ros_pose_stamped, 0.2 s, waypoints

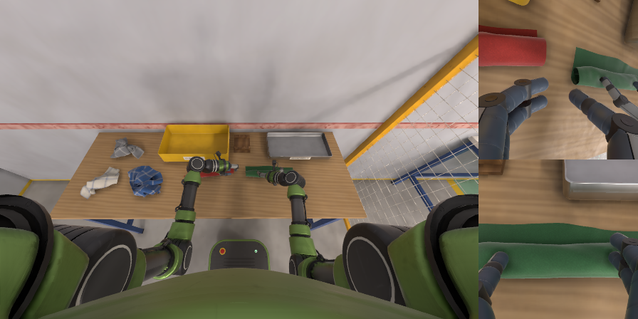R 539 -182 41, 64 -1 -77, 8 -99 7, 118, tips 0 -68 145, 12 67 147, -12 67 146. L 516 39 96, 26 -41 -87, 9 -89 45, 24, tips 0 21 145, 12 -20 147, -12 -20 146. Base. Head 0 58. Camera 101 0 881, 53 0 -85, 0 -100 0
right_pose: {position: {x: 0.5388, y: -0.1821, z: 0.0415}, orientation: {x: 0.938, y: 0.051, z: 0.341, w: 0.021}}
right_gripper: {position: 0.1183}
right_thumb: {thumb_x: 0.0000, thumb_y: -0.0685, thumb_z: 0.1454}
right_index: {index_x: 0.0115, index_y: 0.0669, index_z: 0.1468}
right_middle: {middle_x: -0.0115, middle_y: 0.0670, middle_z: 0.1464}
left_pose: {position: {x: 0.5157, y: 0.0393, z: 0.0959}, orientation: {x: 0.965, y: 0.073, z: 0.117, w: 0.223}}
left_gripper: {position: 0.0238}
left_thumb: {thumb_x: 0.0000, thumb_y: 0.0212, thumb_z: 0.1454}
left_index: {index_x: 0.0115, index_y: -0.0197, index_z: 0.1466}
left_middle: {middle_x: -0.0115, middle_y: -0.0197, middle_z: 0.1462}
base: {forward: 0.0000, left: 0.0000, turn_left: 0.000}
head: {pan: -0.001, tilt: 1.014}

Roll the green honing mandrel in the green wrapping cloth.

right_pose: {position: {x: 0.5384, y: -0.1821, z: 0.0398}, orientation: {x: 0.939, y: 0.050, z: 0.341, w: 0.020}}
right_thumb: {thumb_x: 0.0000, thumb_y: -0.0678, thumb_z: 0.1453}
right_index: {index_x: 0.0115, index_y: 0.0673, index_z: 0.1461}
right_middle: {middle_x: -0.0115, middle_y: 0.0666, middle_z: 0.1460}
left_pose: {position: {x: 0.5158, y: 0.0392, z: 0.0960}, orientation: {x: 0.965, y: 0.073, z: 0.117, w: 0.223}}
left_gripper: {position: 0.0241}
left_thumb: {thumb_x: 0.0000, thumb_y: 0.0216, thumb_z: 0.1452}
left_index: {index_x: 0.0115, index_y: -0.0193, index_z: 0.1465}
left_middle: {middle_x: -0.0115, middle_y: -0.0198, middle_z: 0.1461}
